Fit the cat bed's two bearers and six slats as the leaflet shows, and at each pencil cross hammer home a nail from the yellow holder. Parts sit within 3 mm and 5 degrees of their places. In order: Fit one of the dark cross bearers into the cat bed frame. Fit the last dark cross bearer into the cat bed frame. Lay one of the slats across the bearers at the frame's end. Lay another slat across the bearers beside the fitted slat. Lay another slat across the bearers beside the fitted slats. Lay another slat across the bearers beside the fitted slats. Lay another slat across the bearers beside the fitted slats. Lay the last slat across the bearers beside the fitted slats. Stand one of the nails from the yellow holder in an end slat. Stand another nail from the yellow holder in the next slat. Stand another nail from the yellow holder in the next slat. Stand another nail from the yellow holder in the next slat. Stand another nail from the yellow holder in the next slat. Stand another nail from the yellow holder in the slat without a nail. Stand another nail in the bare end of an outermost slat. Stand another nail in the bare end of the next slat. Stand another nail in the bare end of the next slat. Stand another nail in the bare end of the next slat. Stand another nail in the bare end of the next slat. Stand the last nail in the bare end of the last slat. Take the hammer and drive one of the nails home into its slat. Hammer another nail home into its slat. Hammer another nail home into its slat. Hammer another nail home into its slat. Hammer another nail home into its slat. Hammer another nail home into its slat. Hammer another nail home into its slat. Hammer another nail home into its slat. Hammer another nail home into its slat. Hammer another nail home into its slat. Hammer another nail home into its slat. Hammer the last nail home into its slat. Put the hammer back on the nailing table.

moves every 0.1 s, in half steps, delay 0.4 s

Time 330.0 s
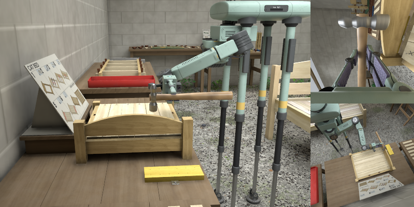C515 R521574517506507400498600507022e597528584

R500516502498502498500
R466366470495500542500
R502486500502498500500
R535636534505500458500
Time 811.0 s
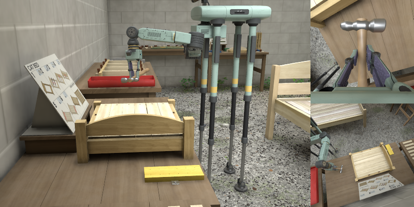C515 R473577678503598481404508527022e561528686

R486520522505444507500e488510500
R484520522505446507500e486510500
R485520520505446507500e492510499
R485522520505444507500e492512499
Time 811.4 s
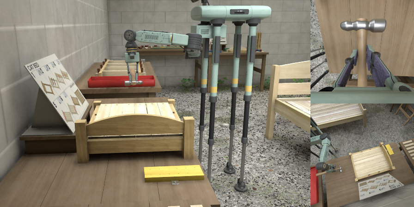C515 R471582684505599488401503486022e557530686

R487522516505444507500e498514498
R490522515505444507500e500510498
R492520513505446505500e500508498
R492522511500446498500e486504502
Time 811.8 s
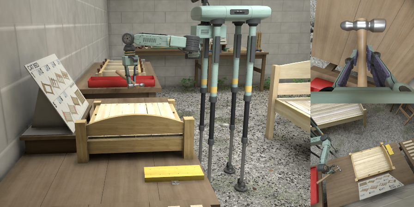C515 R467586689504600494414500449022e555533686

R492526511496446489500e467498507
R494532509492446485500e458496510
R497530506492446485500e460498510
R502530502492446485500e464504508
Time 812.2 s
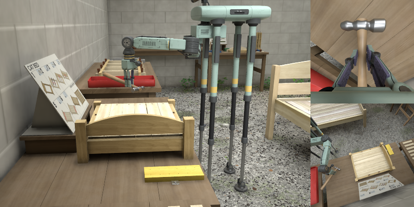C515 R465592692501600499442500418022e555535685

R502530500492446485500e466504509
R502530500493446483500e462506510
R500530500494450485500e466510509
R500540500496464489500e475516506
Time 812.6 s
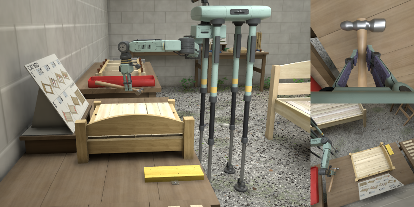C515 R464598693510599498478500402022e548536687

R502550500497480493500e486524502
R500550500e490526500
R500540500e496520499
R500532500e498516500
